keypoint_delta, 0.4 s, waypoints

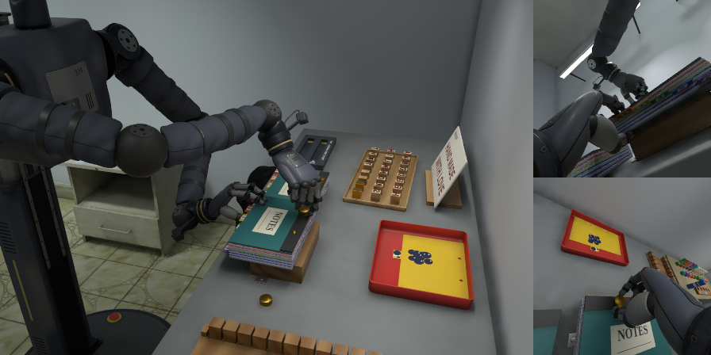R 76 543 925, 1 100 0, 69 0 -72, 12, tips 15 29 124, 16 67 125, 7 44 65, -10 41 58, -22 41 52. L -26 585 989, 93 19 -30, -18 98 6, 35, tips 16 -23 124, 24 -73 125, 7 -73 124, -10 -43 56, -22 -42 51. Base. Camera 1433, -1 45 89, 100 2 0

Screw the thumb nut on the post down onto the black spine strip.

R501500500485501484512501516t500499500i500500500m500500500r500500499l500500500 L501499498503488499498517501t506450473i497525492m499522492r501501500l501501501 B500500500
